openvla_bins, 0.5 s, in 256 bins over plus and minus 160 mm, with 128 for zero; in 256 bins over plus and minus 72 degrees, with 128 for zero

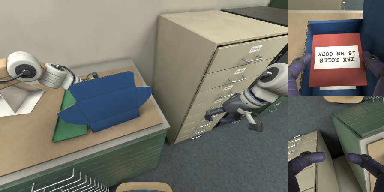R 283 100 458, -21 59 78, -98 -15 -15, 34, tips 0 -26 130, 0 25 131. L -168 8 562, 61 33 72, 40 66 -64, 88, tips 0 54 146, 0 -51 147. Base. Head 0 46. Camera 552, 0 -69 -72

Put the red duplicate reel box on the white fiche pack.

128 128 128 128 128 128 70 128 128 128 128 128 128 131 144 146 128 128 128 148 128 128 128 128 128 128 128 128 128 128 128
